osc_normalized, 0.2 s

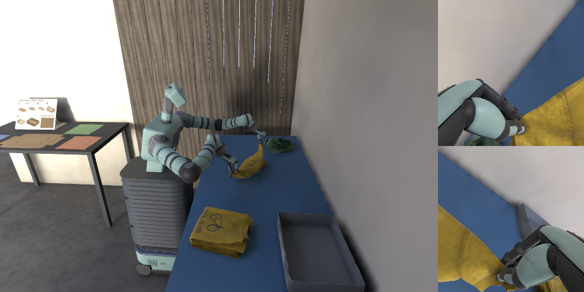R 499 -223 139, 12 -5 -99, 86 -49 13, 1, tips 12 29 105, 18 43 106, 4 43 106. L 686 152 139, 13 -3 -99, -98 16 -13, 0, tips 13 -31 105, 18 -43 106, 4 -42 106. Base. Camera 550 -1417 848, -10 90 -42, 100 10 -2

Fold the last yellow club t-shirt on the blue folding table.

[0.073, -0.043, 0.201, -0.027, -0.061, -0.034, 1.00, 0.000, 0.000, 0.000, 0.000, 0.000, 0.000, 0.000, 0.000, 0.000, -0.024, 0.008, 0.201, -0.009, -0.075, -0.127, 1.00, 0.000, 0.000, 0.000, 0.000, 0.000, 0.000, 0.000, 0.000, 0.000, 0.000, 0.000, 0.000]
